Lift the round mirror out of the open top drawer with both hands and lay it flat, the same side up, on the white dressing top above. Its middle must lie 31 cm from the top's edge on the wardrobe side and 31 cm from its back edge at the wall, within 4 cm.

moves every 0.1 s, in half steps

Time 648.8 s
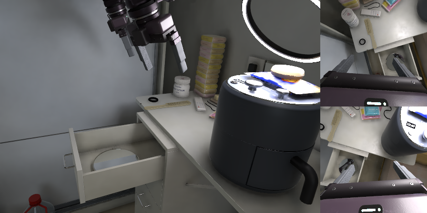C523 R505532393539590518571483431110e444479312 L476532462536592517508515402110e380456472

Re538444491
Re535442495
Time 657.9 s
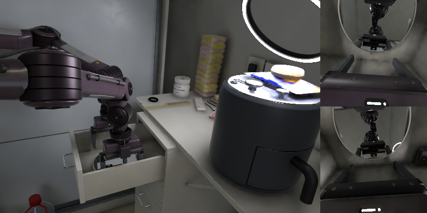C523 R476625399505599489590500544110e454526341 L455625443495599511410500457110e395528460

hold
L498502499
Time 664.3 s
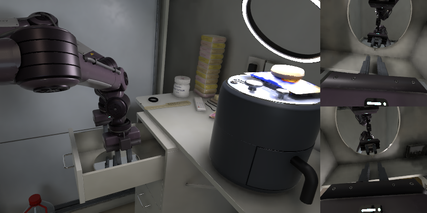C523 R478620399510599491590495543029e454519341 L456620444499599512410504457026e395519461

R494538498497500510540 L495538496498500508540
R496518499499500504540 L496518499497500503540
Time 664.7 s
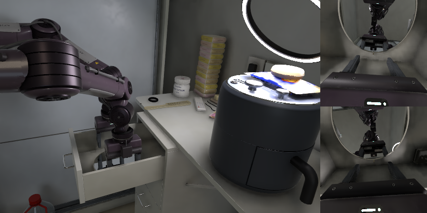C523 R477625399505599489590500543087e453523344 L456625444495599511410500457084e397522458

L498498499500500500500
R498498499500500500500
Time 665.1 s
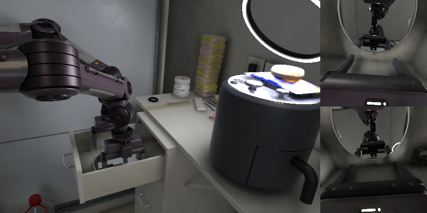C523 R477625399505599489590500543110e453523344 L456626444495599511410500457109e397522458

R499504497 L498504499
R499508497 L498506499
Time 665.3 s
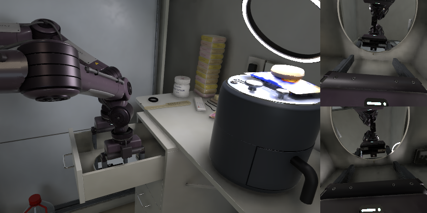C523 R477626399505599489590500543110e453523344 L456626444495599511410500457109e397523458

R501508498 L500506500
R498506499 L500506500
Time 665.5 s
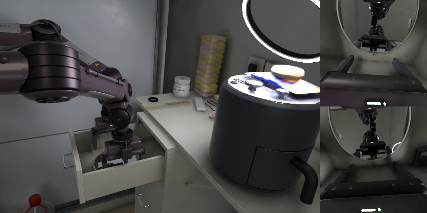C523 R478627399506599489590500543110e453524344 L456627444495599511410500457109e398523458

R498506499 L498506499
R499508497 L496508499
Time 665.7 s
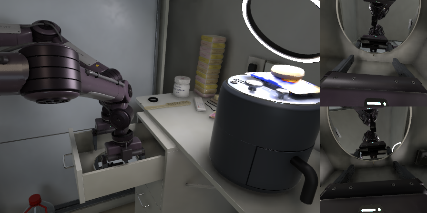C523 R478628399506599489590500543110e453524344 L456628444495599511410500457109e398524457

R499508497 L497510497
R498510499 L499510497
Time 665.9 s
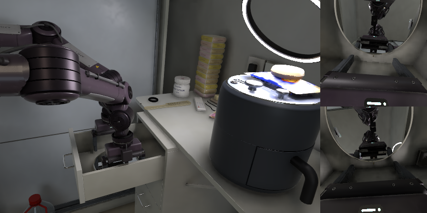C523 R478629399505599489590500543110e453525345 L456629444495599511410500457109e398525457

R498510499 L498510499
R498508499 L498508499
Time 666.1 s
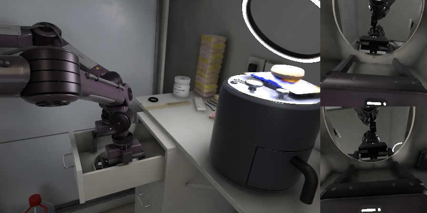C523 R478631399505599489590500543110e453526345 L456630444495599511410500457109e398526457

R498506499 L498506499
R497506497 L498506499
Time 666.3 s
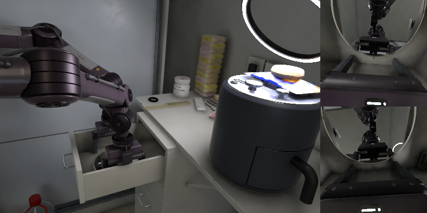C523 R478631400506599489590500543110e452527345 L456631444495599511410500457109e398526457

R497506497 L499506497
R499506497 L499504497
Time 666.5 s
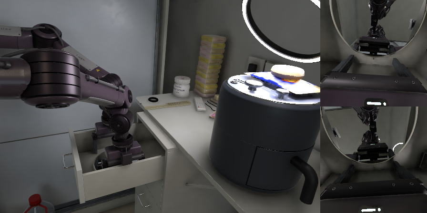C523 R477632399505599489590500543110e452527345 L456632444495599511410500457109e398527456

R499506497 L498506499
R499510497 L498508499
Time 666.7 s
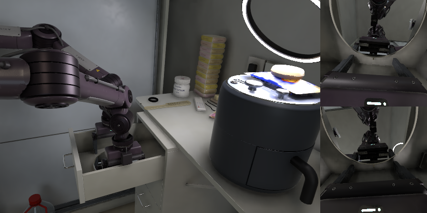C523 R477632399505599489590500543110e452527345 L456632444495599511410500457109e398527456

R498500499 L498500499
hold
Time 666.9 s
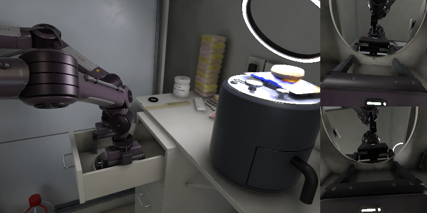C523 R477632399505599489590500543110e452527346 L456632444495599511410500457109e398527456

hold
R499500497
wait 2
R499498497500500500490 L498498499500500500490
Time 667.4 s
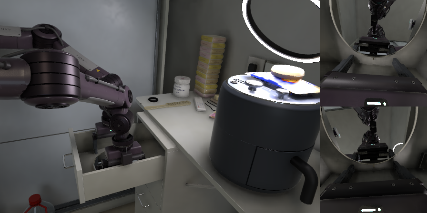C523 R477632399505599489590500543110e452527345 L456632444495599511410500457109e398527456

R499498497500500500470 L498498499500500500470
hold
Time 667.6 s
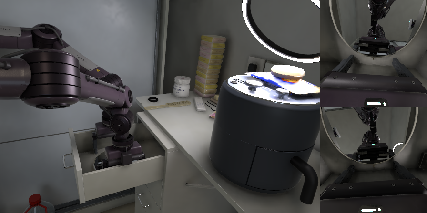C523 R477632399505599489590500543109e452527345 L456632444495599511410500457104e398527456

hold
hold
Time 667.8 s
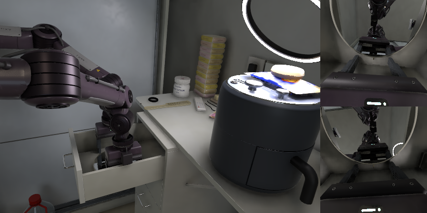C523 R478632399505599489590500543081e452527345 L456632444495599511410500457079e398527456

hold
hold
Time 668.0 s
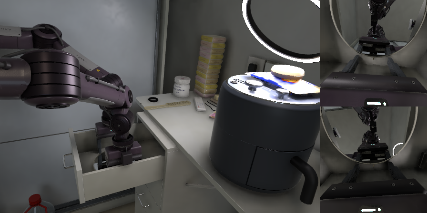C523 R478632399505599489590500543080e452527345 L456632444495599511410500457079e398527456

R498498499500500500460 L496498499500500500460
R498498499500500500460 L498498499500500500460
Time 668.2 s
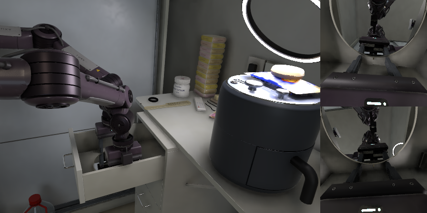C523 R478632399505599489590500543059e452527345 L456632444494599511410500457058e398527456

R499498497500500500464 L498498499500500500465
hold
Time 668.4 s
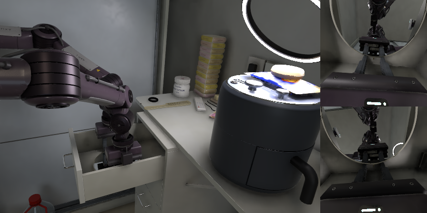C523 R478632399505599489590500543031e452527345 L456632444494599511410500457030e398527456

hold
R498498499
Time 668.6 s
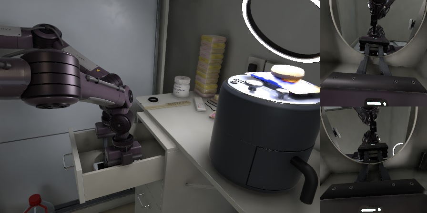C523 R478632399505599489590500543030e452527345 L456632444494599511410500457030e398527456

R498498499500500500470 L498498499500500500470
hold
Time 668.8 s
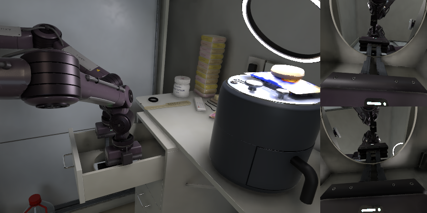C523 R478632399505599489590500543008e452527345 L456632444494599511410500457009e398527456

hold
hold
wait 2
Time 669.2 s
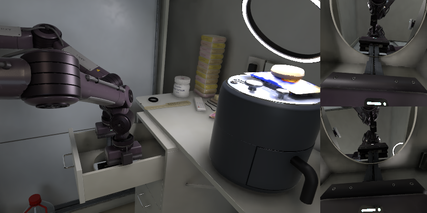C523 R478632399505599489590500543003e452527345 L456632444494599511410500457003e398527456

R498488499 L499488497501500498500
R498476499501500498500 L501476498
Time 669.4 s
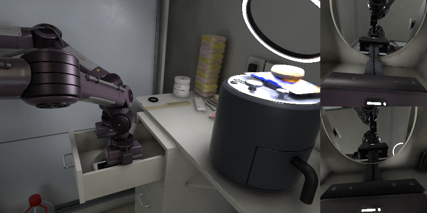C523 R478631399505599489590500543003e452527345 L456631444495599511410500457003e398526457

R500460500 L500460500501500498500
R498448499503500497500 L500446500501500496500
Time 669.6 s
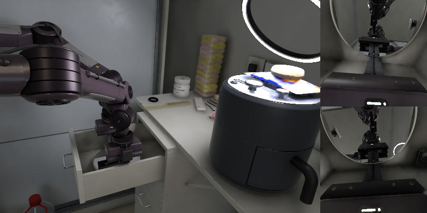C523 R478627399506599489590499543003e453524344 L456627444495599511410501457003e397524458

R498434499504500493500 L500432500504500493500
R500420500506500487500 L501420498506500487500
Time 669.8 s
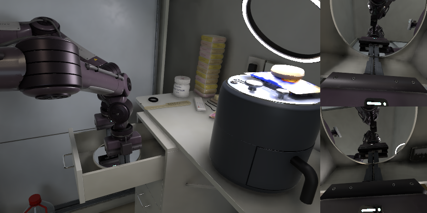C523 R478620400509599491590496543003e454520341 L457620444498599513410504457003e396520460

R500410500510500482500 L501412498508500482500
R504406501512500476500e503432465 L502408501510500476500e469446526
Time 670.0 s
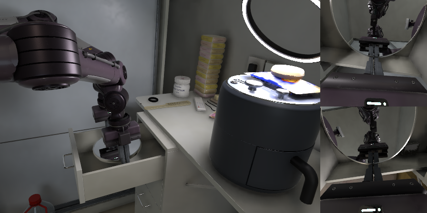C523 R478613400514599493590491543003e456514336 L457613444503599515410509457003e392514464

R511408504515498473500e495424469 L512408502511500472500
R523414505517498474500e495438465 L523414505509500471500
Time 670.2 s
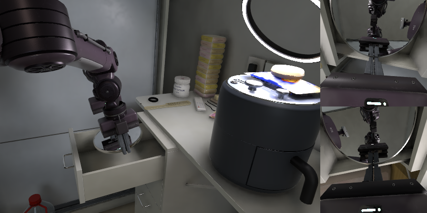C523 R480600400526597499588477542003e455505332 L458600444516597521412523458003e389508466

R544426514517498478500 L546426513507502473500
R567438521516498482500 L567436520506502475500
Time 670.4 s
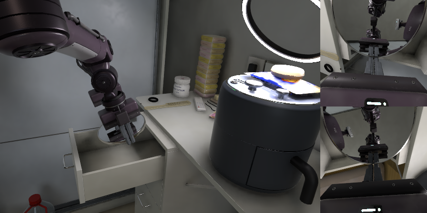C523 R482594401533594504585469541003e455500329 L461594445523595523414531459003e386504468

R580446526514498482500 L581444524505502477500
R584450527514498482500 L582450526505502477500
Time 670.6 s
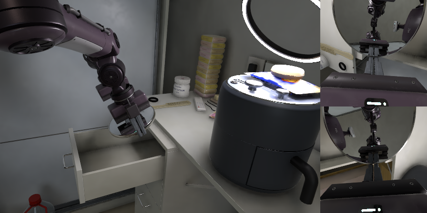C523 R493586404541591511582458540003e454499328 L472586449534591525418542460003e387503467

R582452526516498482500 L584452525504504476500
R584456527516496482500 L584456525504504476500e516498482
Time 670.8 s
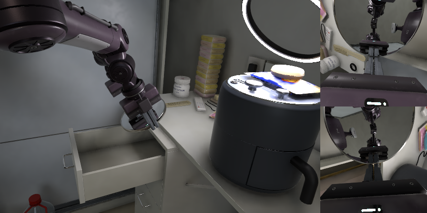C523 R503581408547587516579451538003e454499327 L482581452542587526422549462003e388502466

R586468528514496482500 L586470526505504478500e525504474
R588482528514498483500 L589480529507504479500
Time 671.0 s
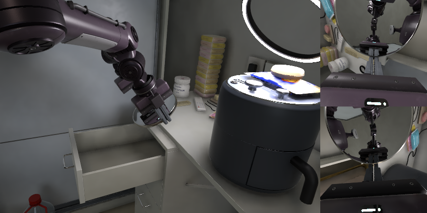C523 R513577411552583521575444536003e455499327 L492577455549583527425556464003e390502463

R584492531511498485500 L585492529506502481500
R577498529509498486500 L577498529503502484500
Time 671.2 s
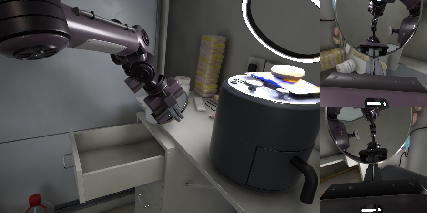C523 R523576414556579525571438534003e455502330 L502576458555579528429562466003e393505460

R562498524507498490500 L562500524504502489500
R546498519507498492500 L547498517503500490500
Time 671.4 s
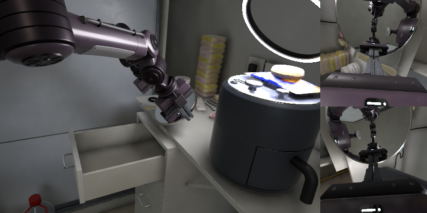C523 R531577417559576528569435533003e455505333 L509577461559576529432565467003e396507457

R534498513504498493500 L534498513502500492500
R520498509 L523498507502500494500
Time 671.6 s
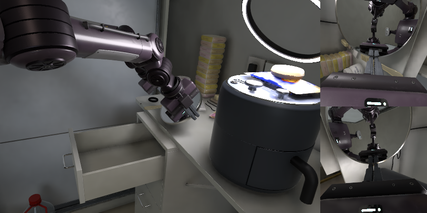C523 R535576419561574529567433532003e455507335 L514577463561574529433567468003e398509454

R509498505501500498500 L509498505
hold
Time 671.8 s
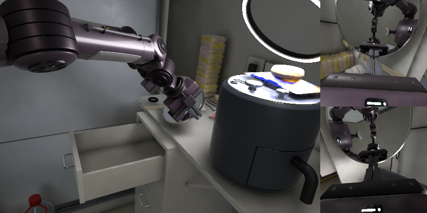C523 R537576419561573529566432532003e454508337 L515576464561573530434568468003e399510453

hold
hold
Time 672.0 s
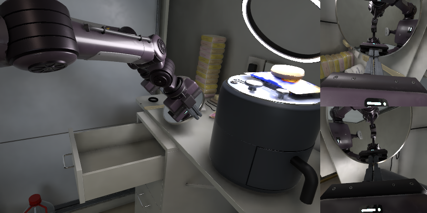C523 R537576420561573529566432532003e454508337 L515577464561573530434568468003e399510453

hold
hold
R498508499 L498508499
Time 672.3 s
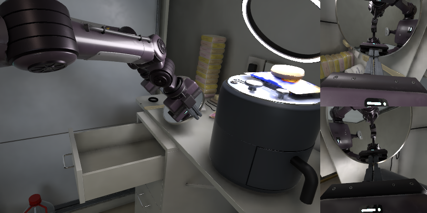C523 R537576420561573529566432532003e454508337 L515577464561573530434568468003e399510453

R500516500 L500516500
R503518503503500499500 L504516501
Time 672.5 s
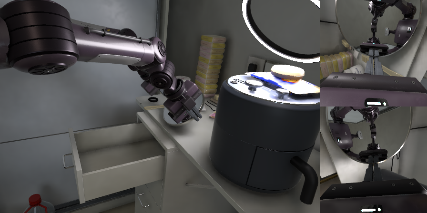C523 R537579420561573529566432532003e454509337 L516579464561573530434568468003e400511453

R505514504 L506514502501500498500
R508514502501500496500 L508516502501500496500
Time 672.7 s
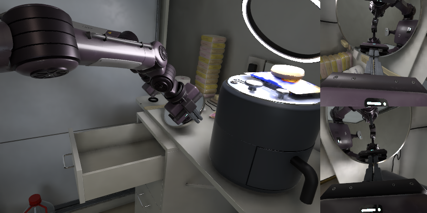C523 R538580420562573530566431531003e454511338 L517580464562573530434568468003e400513452

R509518505501500496500 L509518505501502496500
R512522508501500496500 L513522506501500496500
